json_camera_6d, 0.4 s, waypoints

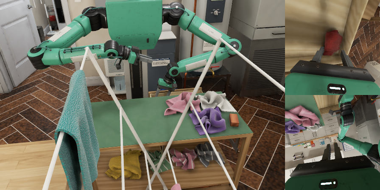R 38 -184 1197, 91 19 37, -20 -58 79, 13. L 123 15 1487, -30 83 48, -95 -22 -23, 59. Base. Camera 1531, -4 -85 -53
{"right": {"position": [0.038, -0.184, 1.197], "rotation": [-0.361, 0.793, 0.490, -0.198, -0.579, 0.791], "gripper": 0.013}, "left": {"position": [0.123, 0.015, 1.487], "rotation": [0.084, 0.520, -0.850, -0.949, -0.217, -0.227], "gripper": 0.059}, "base": [0.000, 0.000, 0.000]}

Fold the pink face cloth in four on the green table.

{"right": {"position": [0.038, -0.184, 1.197], "rotation": [-0.361, 0.793, 0.490, -0.198, -0.579, 0.791], "gripper": 0.013}, "left": {"position": [0.138, -0.027, 1.458], "rotation": [0.084, 0.526, -0.846, -0.952, -0.210, -0.225], "gripper": 0.059}, "base": [0.000, 0.000, 0.000]}
